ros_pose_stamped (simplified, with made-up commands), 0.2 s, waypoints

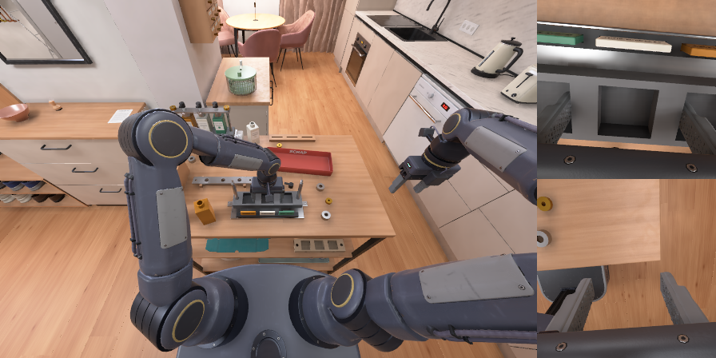R 354 -419 231, 0 0 -100, 0 -100 0, 66. L 429 3 46, 0 0 -100, 0 100 0, 99. Base. Head 0 53. Camera 47 -1 683, 61 0 -80, 0 -100 0
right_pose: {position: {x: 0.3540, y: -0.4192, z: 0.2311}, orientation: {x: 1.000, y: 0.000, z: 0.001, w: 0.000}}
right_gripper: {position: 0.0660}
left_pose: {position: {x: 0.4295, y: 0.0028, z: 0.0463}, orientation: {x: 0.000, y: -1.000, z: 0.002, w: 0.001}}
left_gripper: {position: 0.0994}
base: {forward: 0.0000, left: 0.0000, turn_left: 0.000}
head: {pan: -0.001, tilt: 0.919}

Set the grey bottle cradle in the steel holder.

right_pose: {position: {x: 0.3539, y: -0.4192, z: 0.2311}, orientation: {x: 1.000, y: 0.000, z: 0.001, w: 0.000}}
left_pose: {position: {x: 0.4293, y: 0.0025, z: 0.0343}, orientation: {x: 0.000, y: -1.000, z: 0.002, w: 0.000}}
left_gripper: {position: 0.0895}
head: {pan: 0.002, tilt: 0.918}
